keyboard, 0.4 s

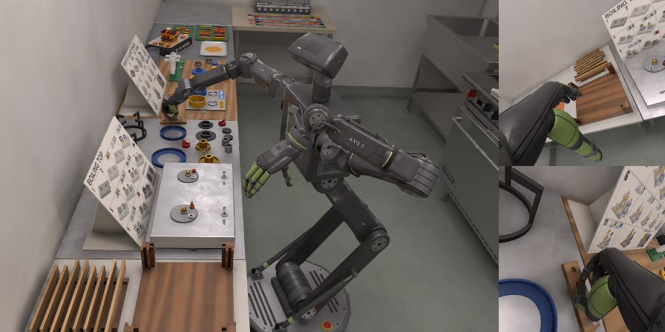R -321 1046 1959, 1 100 0, -76 1 65, 0, tips 17 35 106, 19 55 108, 7 44 67, -10 41 59, -22 40 53. L 88 706 984, 0 100 0, 96 0 29, 96, tips 15 12 123, 21 -106 124, 4 -106 125, -13 -107 122, -28 -104 102. Base. Camera 1060, 3 55 83, 100 -5 0

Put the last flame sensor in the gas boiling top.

R> d9 r18 s31
